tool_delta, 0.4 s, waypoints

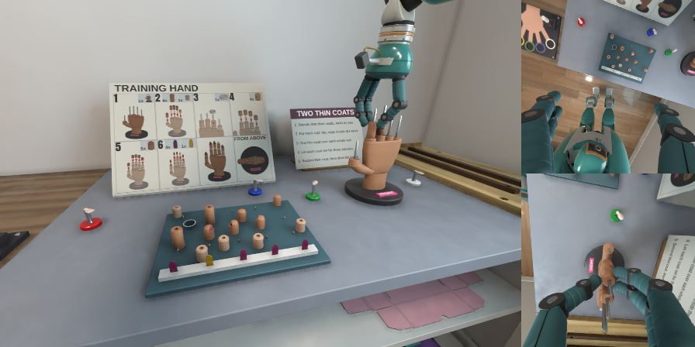R 254 76 503, -4 100 4, -42 -5 91, 16, tips 0 -18 145, 12 16 146, -12 15 147. L -95 -143 228, 0 100 0, 88 0 47, 126, tips 0 75 145, 12 -74 147, -12 -74 147. Base. Head -28 22. Camera 263, 0 38 93, 100 0 0

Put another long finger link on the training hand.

R500500500500500500504t500498500i500503500m500503500 B500500500 E499500
